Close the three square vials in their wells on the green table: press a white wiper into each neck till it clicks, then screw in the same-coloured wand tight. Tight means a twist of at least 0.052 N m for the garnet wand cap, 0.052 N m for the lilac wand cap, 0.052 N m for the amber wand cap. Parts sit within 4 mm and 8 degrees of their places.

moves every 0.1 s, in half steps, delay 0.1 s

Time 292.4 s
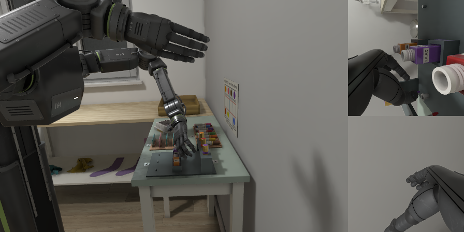C515 R506491362574520564558529424081t513490603i518589604m503590605r489590602l476588586e419513301 L511586432562573470544500590047t512478605i512444605m504394596r487402593l474417582e467499508

Lm500494498r500494499l498493497
Lm500494498r500494499l499494497
Lm500494498r499495498l499495497
Lt500503500m500498501r500501503l504504505
Lt500499500m500494497r499494497l500498499
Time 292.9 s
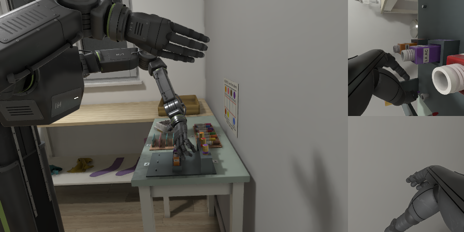C515 R506491362574520564558529424081t513490603i518589604m503590605r489590602l476588586e419513301 L511586432562573470544500590051t512478605i512444605m504385594r487392591l470405577e467499508

Lm500494496l498495496
Lm500493495r499492495l496492493
Lm500494496r500494496l497494495
Lm500495496r500495496l499497497
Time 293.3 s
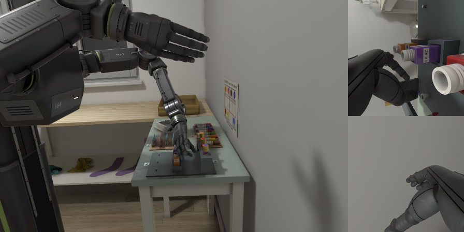C515 R506491362574520564558529424081t513490603i518589604m503590605r489590602l476588586e419513301 L511586432562573470544500590055t512478605i512444605m503377590r486386588l469400574e467499508

Lm500496497r500495496
Lm500498498
hold
hold
hold
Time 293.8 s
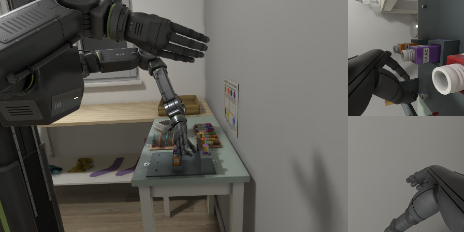C515 R506491362574520564558529424081t513490603i518589604m503590605r489590602l476588586e419513301 L511586432562573470544500590057t512477605i512444605m503371586r485378582l468397571e467499508

hold
L502504500500500498500
L506510498498500494500
L512518495496500492500e500540506
L516522493495502490500e498548504
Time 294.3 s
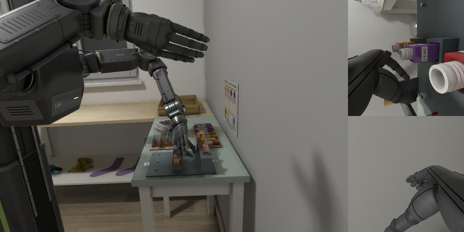C515 R506491362574520564558529424081t513490603i518589604m503590605r489590602l476588586e419513301 L512587432563572469544500590057t512477605i512444605m503371586r485378582l468397571e468500508

L520524493493504486500
L521524491491506485500
L520522493491508485500
L520520493493508486500
